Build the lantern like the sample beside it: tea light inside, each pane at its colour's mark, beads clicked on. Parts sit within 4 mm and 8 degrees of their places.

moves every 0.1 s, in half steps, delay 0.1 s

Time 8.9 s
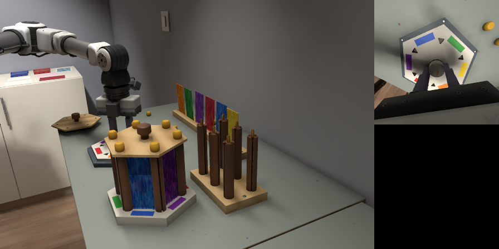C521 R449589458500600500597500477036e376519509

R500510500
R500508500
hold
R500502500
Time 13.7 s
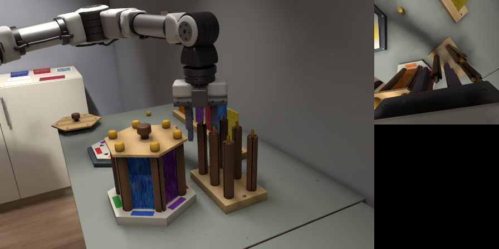C521 R504570413500600500600500491026e438510474

hold
hold
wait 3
R500484500
R496464502500498500500
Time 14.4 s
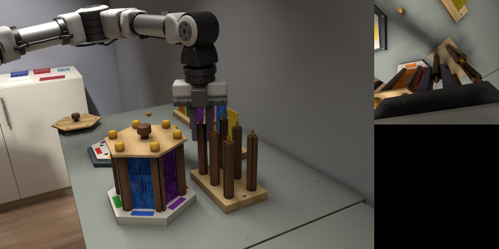C521 R504570413500600500600500491021e438509474

R486446515500488500500
R469440530500478500500
R448450550500470500500
R431466565499466502500
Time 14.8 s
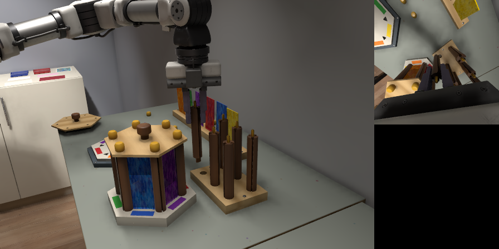C521 R499560417501600500600499502021e434504477

R423482574499466502500
R422490576499466502500
R422496576499466502500e410498561
R422498576499464502500e406500556
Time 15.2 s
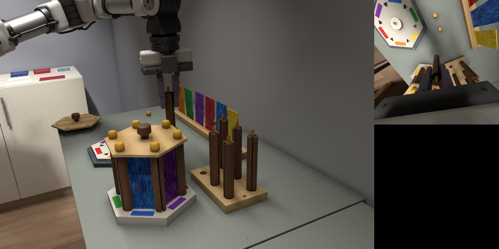C521 R484556433501600499596499526021e418500490

R422500576499464502500e401496550
R422498576500464500500e398496543
R419498576502466501500
R419498576501466503500
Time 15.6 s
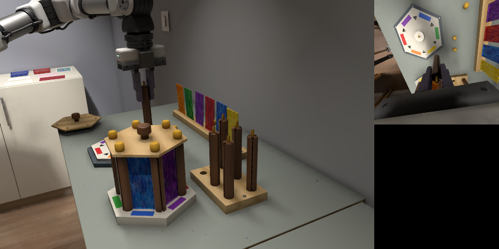C521 R465556450501600499585499553021e392500503

R422502576499466502500
R423506574499466502500
R424518572500466500500
R429532568500466500500
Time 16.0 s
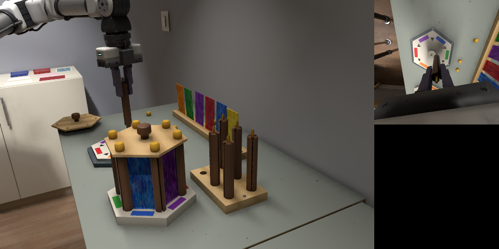C521 R451556464501600499572500570021e375500507

R448546550500472500500
R473550527501480503500
R489534510501490503500
R498512503500496500500
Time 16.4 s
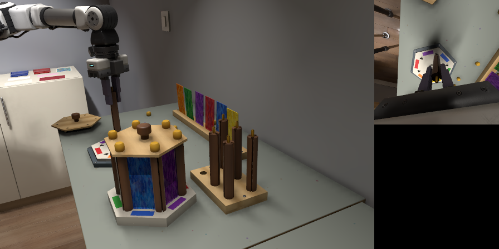C521 R442566473500600499558501582021e359504507

hold
hold
hold
R500504500
R500506500
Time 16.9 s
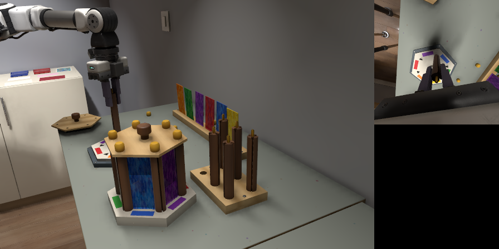C521 R442566473501600499557501582021e358505507

R500508500
R500508500
R500510500
R500510500
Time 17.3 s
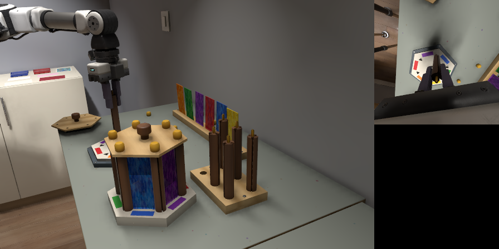C521 R442568473501600499557501582021e358505508

R500510500
R500510500
R500510500
R500508500
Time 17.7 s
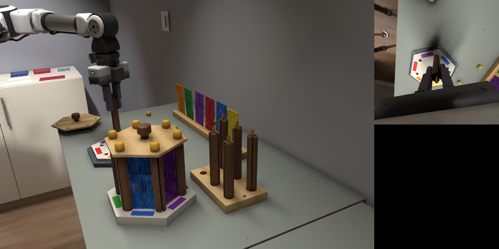C521 R442570473501600499557501582021e359506508

hold
R500502500
hold
hold
R500502500500500500518
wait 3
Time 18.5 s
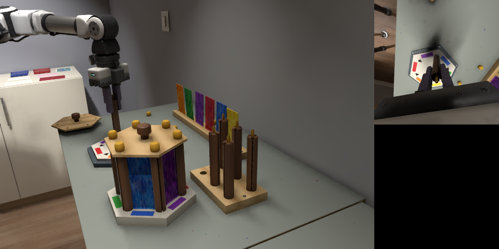C521 R442571473501600499557500582021e359507508

hold
hold
hold
hold
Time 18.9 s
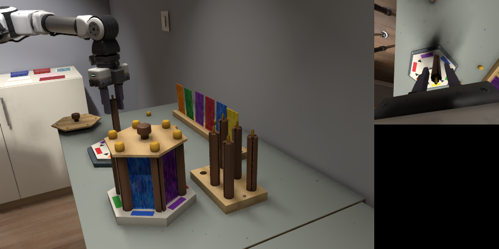C521 R442571473501600499557500582039e359507508

hold
hold
R500478500
R503458499
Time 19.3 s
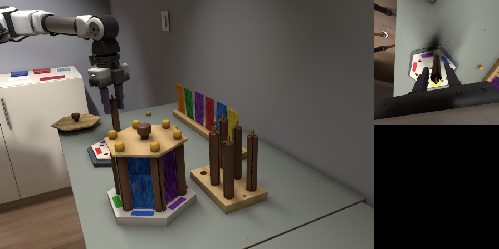C521 R442571473501600499557501582039e359506508

R512442493
R523442484500502500500
R550452463500506500500
R576468445502508501500
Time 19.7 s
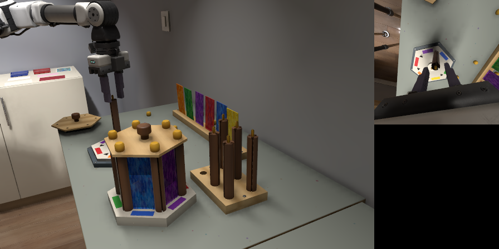C521 R444560471501600499558500582039e361502507

R591482433502508501500
R594490432500506500500
R594492432500506500500
R594494432500508500500
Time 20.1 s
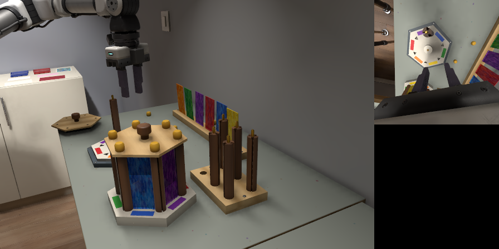C521 R463555457500600499562501578039e390497503

R595494431501508498500
R595494431501508498500
R594492432501506498500
R594492432501506498500
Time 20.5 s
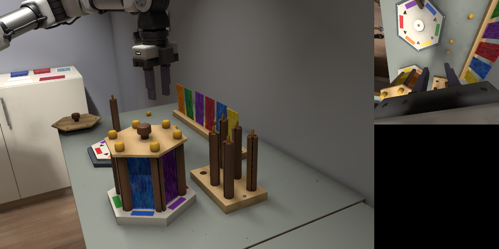C521 R481554445500600500566500575039e407496496

R594494432500508500500
R594494432500508500500
R593494434501508498500
R589498436501506498500
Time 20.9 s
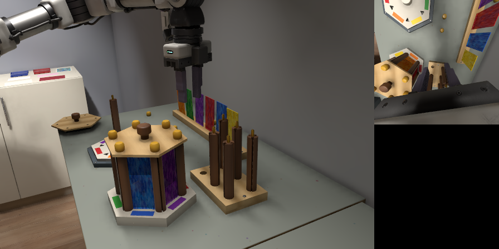C521 R503552429499600500570501571039e432497477

R572512449501506498500
R548526467
R524522485
hold
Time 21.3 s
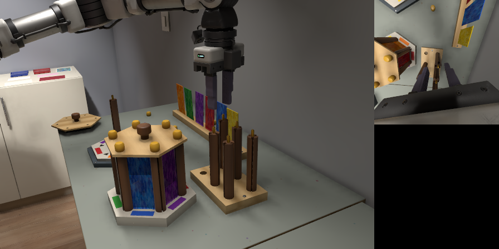C521 R515555419499600500573500569039e440500468

hold
hold
R501530503498496499500
R501560503498492499500
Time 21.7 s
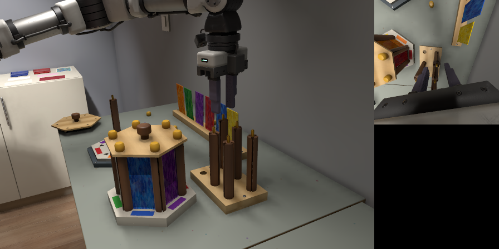C521 R516556419500600500573500569039e441500467

R499574502
R499566502
R499540502
R500514500
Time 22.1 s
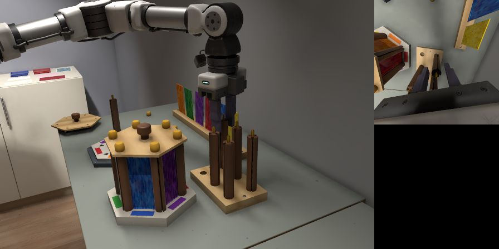C521 R516570419500600500570500571039e441507469

hold
R498500499500500500472
hold
hold
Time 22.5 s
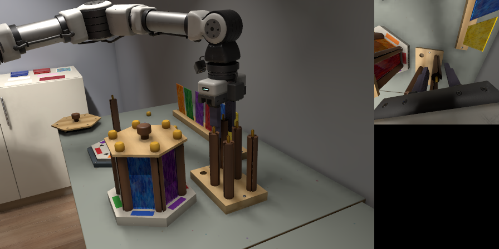C521 R516570419500600500570500571039e441507469

hold
hold
hold
hold
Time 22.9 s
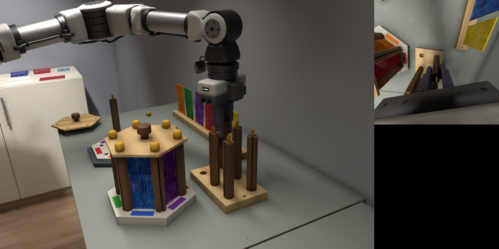C521 R516570419500600500570500571021e441507469

hold
R500482500
R496464502500502500500
R471452508500510500500
R442454512500520500500
R414466518500526500500
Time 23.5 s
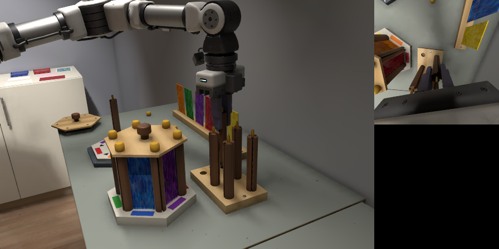C521 R514565420500600500572500569021e440504470

R398482522499528502500
R388494525499528502500
R387498527499530502500e427498565
R388500532501530503500e421502563
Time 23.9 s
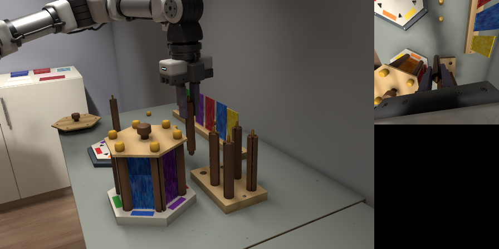C521 R491560425501600500585499552021e423500487

R391500536501530503500
R395498544499530502500
R396498549499530502500
R398498558499530502500
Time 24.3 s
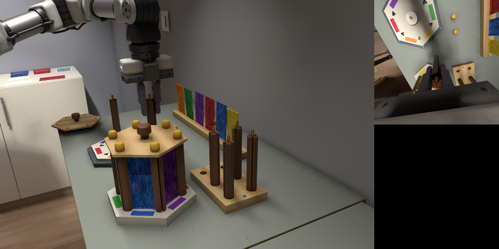C521 R469560433501600500595499532021e404500499

R402498563502528501500
R406500568502528501500
R409500570499530502500
R412506574499530502500
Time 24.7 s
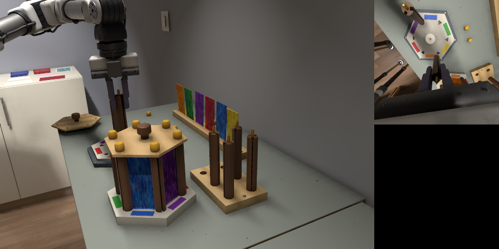C521 R449559446501600501599499512021e379503507

R415514571500528500500
R436528554500524500500
R459540533501518503500
R481532514501510503500
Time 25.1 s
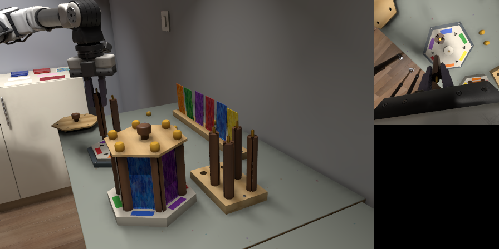C521 R435562458501600500600499495021e360509508

hold
hold
hold
R502500501
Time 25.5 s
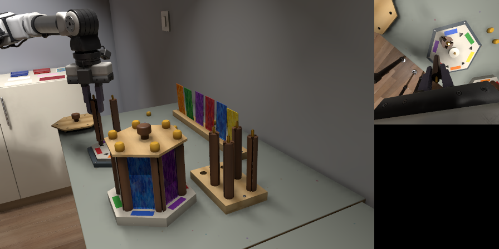C521 R432566459500600500600500491021e357511508

R502502501
R502504501
R501508498
R501510498
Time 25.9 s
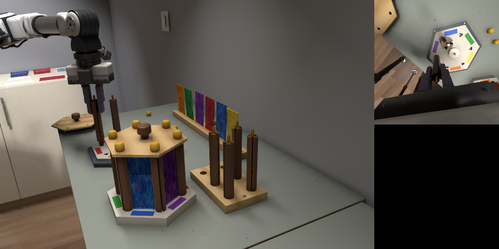C521 R433567460500600500600500491021e357511508

R500510500
R500508500
R500510500
R500510500
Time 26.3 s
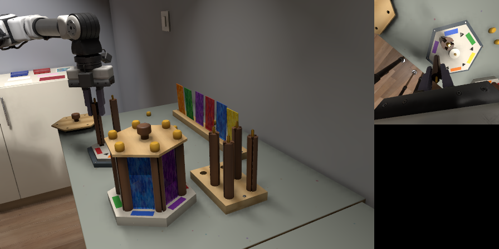C521 R433569459500600500600500491021e358512508

R500510500
R500506500
hold
hold
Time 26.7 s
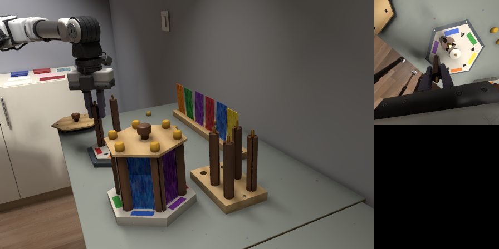C521 R433571459500600500600500491021e358513508

R500500500500500500518
hold
hold
hold
hold
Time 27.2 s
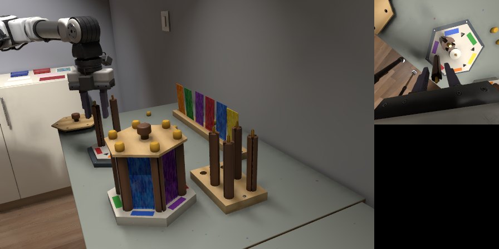C521 R433571459500600500600500491039e358513508

hold
hold
hold
R500480500
R500458500
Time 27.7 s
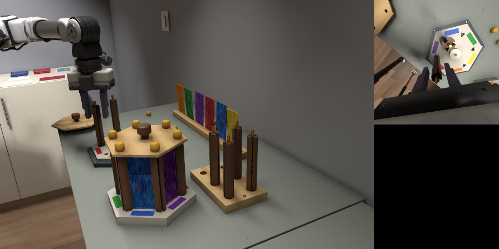C521 R433570459500600500600500491039e358513508

R503440499501504498500
R504430498500508500500
R510412488500514500500
R521402475500518500500
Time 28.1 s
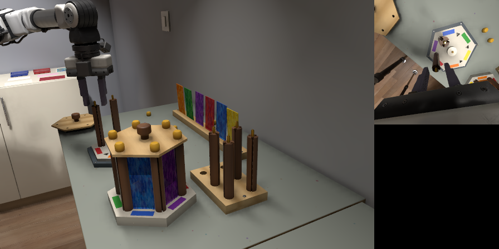C521 R433559459501600501599500488039e358508508

R537410455500520500500
R553430437499520502500
R566458421499520502500
R570480414500520500500
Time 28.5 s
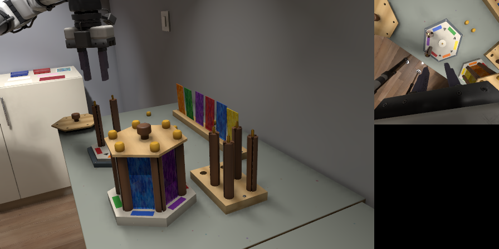C521 R440541451500600500597500475039e371498506

R574498412500520500500
R579506415498520499500
R584510419498520499500
R587510425501520498500
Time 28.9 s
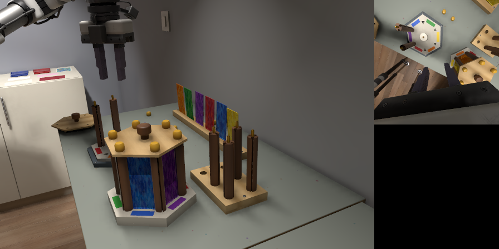C521 R455539433500600500592500461039e396492499

R589510429501520498500
R595510435499520497500
R599512440498520499500
R601512447498520499500
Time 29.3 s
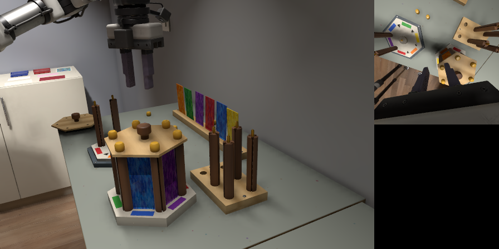C521 R474541418500600500586500448039e418492488

R604514451501522498500
R604518453501522498500
R602532457499520497500
R593544463499518497500
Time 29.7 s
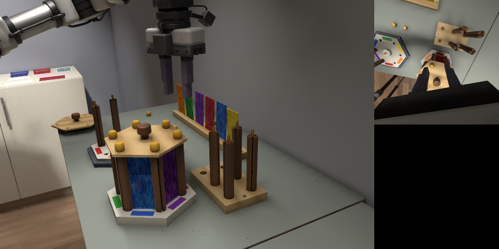C521 R495544407500600500577500436039e435495473

R566556476501516498500
R538558486501512498500
R516540498
R504516501498502499500
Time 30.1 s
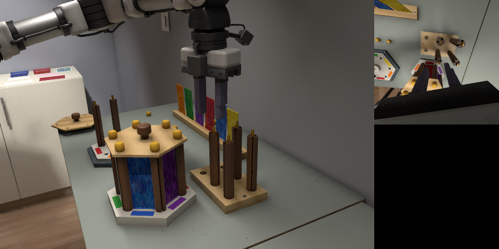C521 R509554401500600500569500428039e444502462

hold
hold
R502528501500502500500
R502558501500504500500
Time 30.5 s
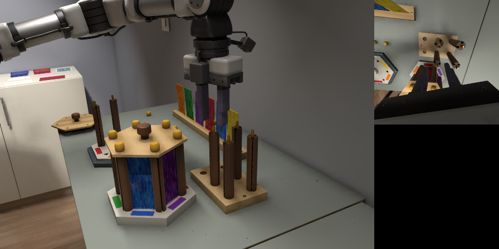C521 R509556401500600500568500427039e444503462

R500574500502504501500
R500566500
R498540499
hold
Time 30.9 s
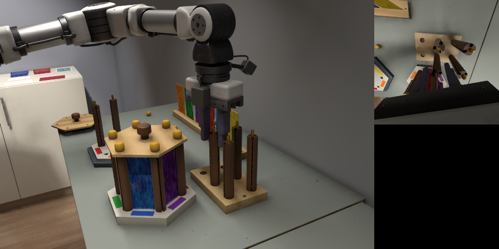C521 R510570401500600500567500425039e445510463

hold
R500500500500500500472
hold
hold
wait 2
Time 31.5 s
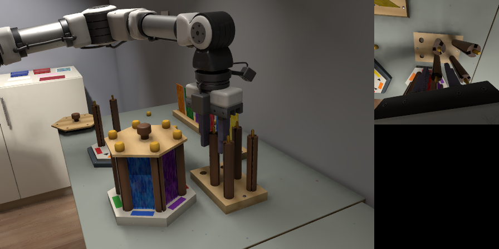C521 R509570401500600500567500425039e445510463

hold
hold
hold
R502484501
R499466504
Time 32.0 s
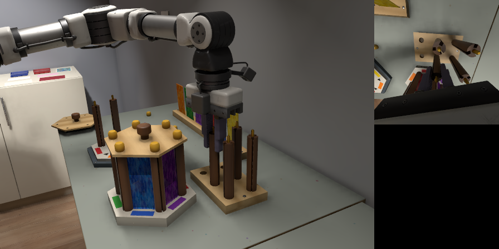C521 R510570401500600500567500425021e445510463

R485452519500504500500
R469452540500506500500
R454466563500508500500
R443482580500510500500
